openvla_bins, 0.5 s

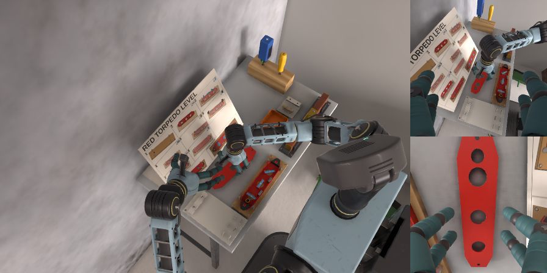R 108 107 1495, 3 48 88, -69 -63 37, 62, tips 19 -39 131, 19 39 131, -19 39 131, -19 -39 131. L -25 92 1118, 34 -32 88, 93 25 -27, 112, tips 19 66 131, 19 -66 131, -19 -66 131, -19 66 131. Base. Camera 2204, -3 -48 -88

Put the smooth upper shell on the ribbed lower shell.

129 135 141 128 128 128 144 128 128 128 128 128 128 128 128 128 128 128 128 128 128 128 128 128 128 255 128 128 128 128 128 128 128 128 128 128 128 128 128 128 128
